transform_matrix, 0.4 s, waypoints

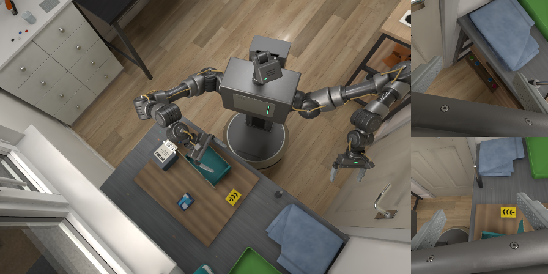R 480 -55 395, 10 78 -62, 99 -12 0, 110. L 359 493 241, 67 12 -73, 35 -92 16, 110. Base. Camera 687 138 1478, -24 -24 -94, -35 93 -14
right matrix: 0.080 0.992 0.096 0.480 0.618 -0.125 0.776 -0.055 0.782 -0.003 -0.623 0.395; gripper: 0.110
left matrix: 0.656 0.345 0.672 0.359 0.361 -0.924 0.122 0.493 0.663 0.163 -0.731 0.241; gripper: 0.110
base: 0.000 0.000 0.000

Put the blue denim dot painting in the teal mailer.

right matrix: 0.161 0.972 0.169 0.609 0.650 -0.233 0.723 -0.141 0.743 -0.006 -0.669 0.331
left matrix: 0.656 0.345 0.671 0.359 0.361 -0.924 0.122 0.493 0.663 0.162 -0.731 0.241
